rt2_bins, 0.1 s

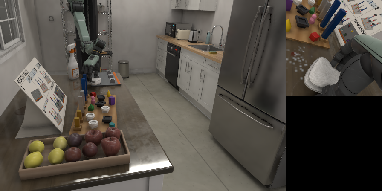R 687 380 991, 10 -2 -99, 97 -20 10, 50, tips 19 17 149, 27 86 151, 5 86 151, -16 91 146. Base. Camera 2005 957 1462, -91 -14 -39, -17 98 4

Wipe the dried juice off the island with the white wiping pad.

0 128 131 142 129 128 136 178 128 128 128 128 128 128 128 128 128 128 128 128 128 128 128
